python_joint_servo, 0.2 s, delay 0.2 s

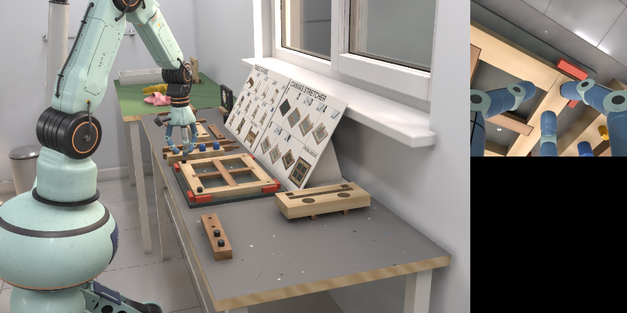R joints -42 14 121 -12 38 -40, 280 269 85, 0 0 -100, -1 100 0, 31, tips 0 -24 146, 20 12 146, -20 12 146. Torso joints 190. Base. Camera 74 -1296 585, 22 92 -32, 97 -25 -5
arm.servo_j([-0.734, 0.243, 2.105, -0.203, 0.660, -0.694])
arm.gripper.move(0.031)
arm.move_thumb(0.000, -0.024, 0.146)
arm.move_index(0.020, 0.012, 0.146)
arm.move_middle(-0.020, 0.012, 0.146)
torso.move(0.190)
base.move(0.000, 0.000, 0.000)

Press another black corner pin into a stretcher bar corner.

arm.servo_j([-0.517, 0.096, 2.283, -0.163, 0.606, -0.937])
arm.gripper.move(0.034)
arm.move_thumb(0.000, -0.025, 0.146)
arm.move_index(0.022, 0.012, 0.147)
arm.move_middle(-0.022, 0.013, 0.146)
